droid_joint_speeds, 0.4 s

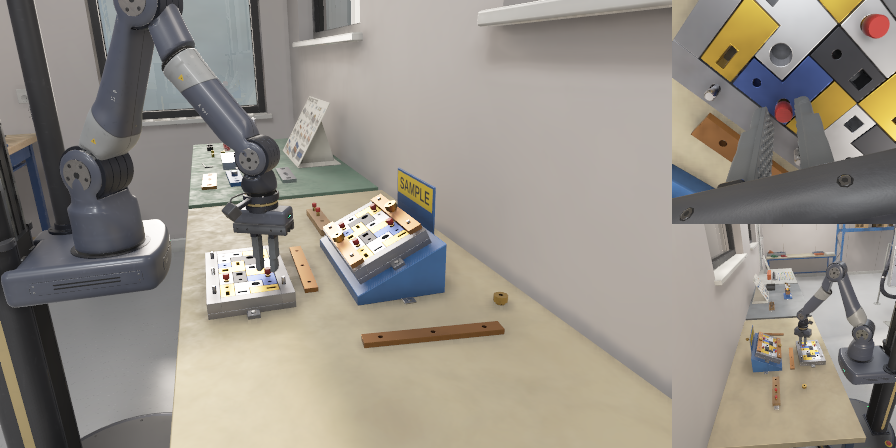R joints 31 35 106 0 39 89, 383 -191 57, 1 0 -100, -86 50 0, 20. Torso joints 537. Base. Camera 296 -1137 457, 23 92 -32, 97 -25 -3

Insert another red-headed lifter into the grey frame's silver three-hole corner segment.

[-0.55, -0.14, -0.06, -0.01, 0.19, 0.55, 0.61, 0.000, 0.000, 0.000, 0.000]
